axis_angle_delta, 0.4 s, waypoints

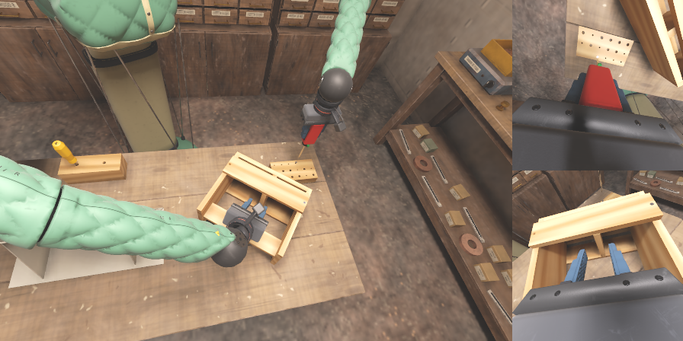R 767 68 166, -37 74 -56, 89 45 1, 40. L 668 358 230, 0 0 -100, -43 -91 0, 42. Base. Camera 951 -181 868, -35 39 -85, 58 80 13

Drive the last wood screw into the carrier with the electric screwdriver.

right position: -1.3 2.7 -3.0; rotation: -0.79 -0.10 0.61 0.9
left position: 0.0 -0.1 0.1; rotation: 0.91 -0.39 0.13 0.1; gripper: 3.2
base: 0.0 0.0 0.0
